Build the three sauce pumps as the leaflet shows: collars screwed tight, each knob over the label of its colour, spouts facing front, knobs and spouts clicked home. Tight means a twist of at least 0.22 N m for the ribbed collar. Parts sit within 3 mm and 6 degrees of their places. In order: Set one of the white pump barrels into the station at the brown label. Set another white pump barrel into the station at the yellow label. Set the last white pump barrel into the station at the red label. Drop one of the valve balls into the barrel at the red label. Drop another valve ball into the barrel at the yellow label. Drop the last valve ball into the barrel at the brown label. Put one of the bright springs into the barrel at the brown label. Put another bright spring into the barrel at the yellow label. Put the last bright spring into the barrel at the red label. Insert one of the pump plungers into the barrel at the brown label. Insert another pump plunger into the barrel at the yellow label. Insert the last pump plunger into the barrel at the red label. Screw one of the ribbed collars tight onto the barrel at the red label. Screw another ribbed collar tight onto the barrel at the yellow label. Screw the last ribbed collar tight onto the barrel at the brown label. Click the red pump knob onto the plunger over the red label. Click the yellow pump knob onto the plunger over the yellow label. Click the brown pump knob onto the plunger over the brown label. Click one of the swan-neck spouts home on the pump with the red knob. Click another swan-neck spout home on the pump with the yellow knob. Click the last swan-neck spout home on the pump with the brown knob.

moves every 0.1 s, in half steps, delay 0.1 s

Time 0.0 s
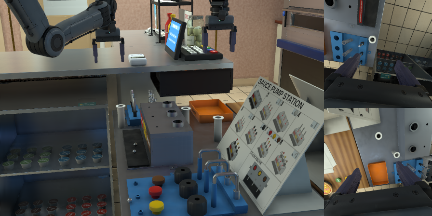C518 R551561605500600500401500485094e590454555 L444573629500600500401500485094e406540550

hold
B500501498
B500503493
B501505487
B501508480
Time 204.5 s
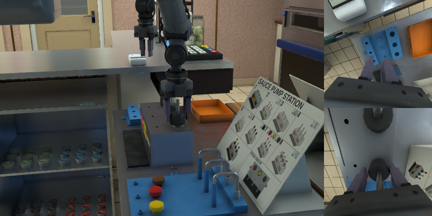C518 R509607548500600500592500540059e497491491 L481575670500600500593500463026e421475701

R500500500499426502500
R502500501500458500500
R500500500500482500500
hold
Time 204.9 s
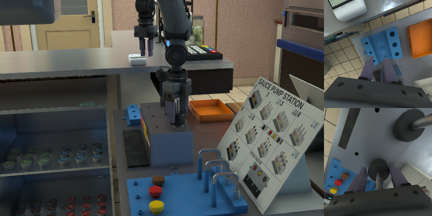C518 R509607548500600499563500577059e497491492 L481575670500600500593500463026e421475701

hold
R500500500500500500489
hold
hold
hold
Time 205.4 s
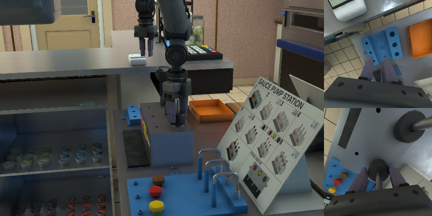C518 R509607548500600500563500578051e497490492 L481574670500600500593500464026e421475701

hold
hold
R497500495500546500495
R497500495500592500500
R497500495500606500500
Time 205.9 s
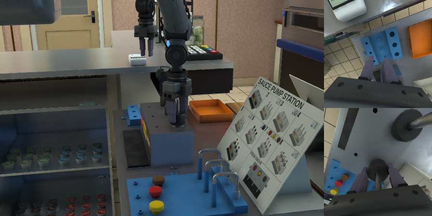C518 R509607548500600500572500569051e497491491 L481574670500600500593500463026e421475701

R497500495500608500500
R497500495500608500500
R497500495500608500500
R497500495500608500500
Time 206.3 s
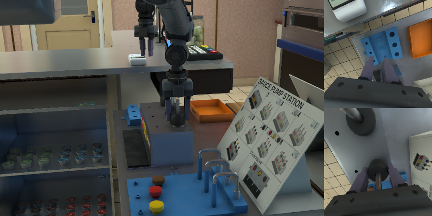C518 R509607548500600500600500496051e496498487 L481574670500600500593500463026e421475701

R495500494500608500500e495522490
R495500496499608502500
R495500496499610502500
R495500496499608502500
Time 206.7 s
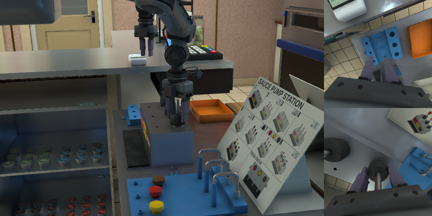C518 R510607548500600500566500425051e494504484 L481574670500600500593500463026e421475701

R495500496499608502500
R495500496499608502500
R495500496499608502500e495516496
R495500496499608502500e499500498
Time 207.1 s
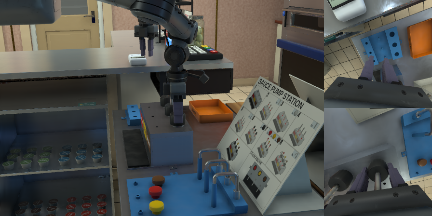C518 R510607548501600500491500400051e493510483 L481574670500600500593500463026e421475701

R495500496499608502500e500500500
R495500496499608502500e501496498
R494500498502608501500
R496500499500608500500e501498498
